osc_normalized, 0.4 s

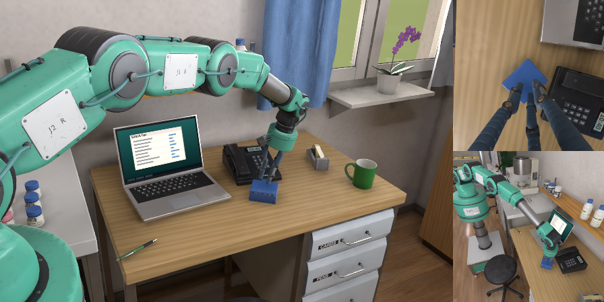R 850 536 80, -17 14 -97, -77 60 22, 26. Camera 159 -534 799, 40 81 -44, 90 -43 3

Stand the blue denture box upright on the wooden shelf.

[-0.017, -0.053, 0.051, 0.008, -0.005, -0.002, -0.46]
